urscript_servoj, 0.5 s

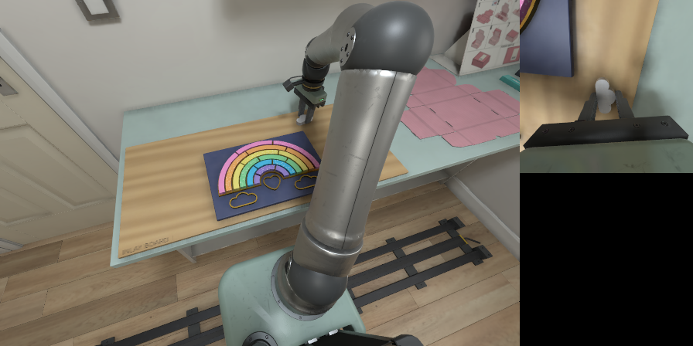R joints 31 27 11 95 -6 59 61, 528 -205 829, 0 0 -100, 98 19 0, 33. Torso joints 332. Base. Head -17 55. Camera 1 129 1333, 55 -17 -82, -30 -96 0
servoj([0.5498, 0.4670, 0.2000, 1.6546, -0.1005, 1.0320, 1.0559])
rq_move(179)
set_torso([0.332])
set_base([0.000, 0.000, 0.0000])
set_head([-0.3005, 0.9631])

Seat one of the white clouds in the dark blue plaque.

servoj([0.5552, 0.3630, 0.1970, 1.7030, -0.0757, 1.0827, 1.0575])
rq_move(202)
set_base([0.000, 0.000, -0.0001])
set_head([-0.3023, 0.9631])
